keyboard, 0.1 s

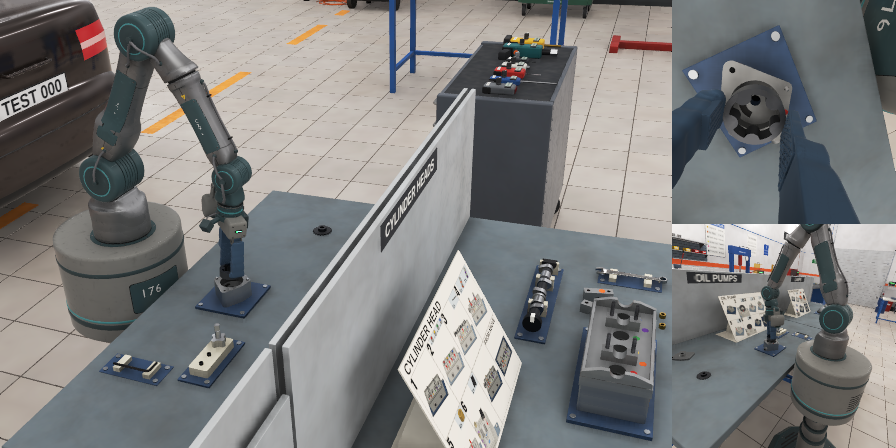R -316 982 1690, -15 99 5, -46 -11 88, 56. Base. Camera 1076, -2 46 89, 100 4 0

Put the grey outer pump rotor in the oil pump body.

> x10
